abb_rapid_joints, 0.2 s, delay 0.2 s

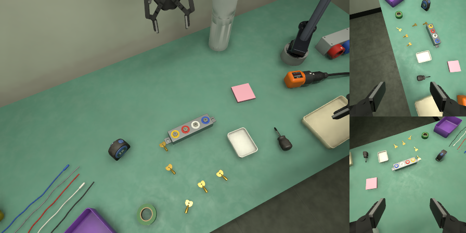R joints -78 -6 -30 122 -36 66 96, 351 -403 293, 39 30 -87, 54 -84 -5, 85. L joints 14 14 -5 96 -16 53 44, 507 109 309, 23 -33 -92, -81 -58 0, 85. Camera 814 -117 728, -38 -26 -89, -47 88 -6
T_ROB_R: MoveAbsJ [-78.5,-5.7,-30.4,121.9,-35.9,65.5,96.3], vmax, fine, tool0;
T_ROB_R: g_MoveTo 85.3;
T_ROB_L: MoveAbsJ [13.5,13.6,-5.1,95.6,-15.7,52.6,43.5], vmax, fine, tool0;
T_ROB_L: g_MoveTo 85.4;

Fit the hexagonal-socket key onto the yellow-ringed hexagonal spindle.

T_ROB_R: MoveAbsJ [-76.7,-5.7,-32.8,122.8,-35.6,62.5,93.1], vmax, fine, tool0;
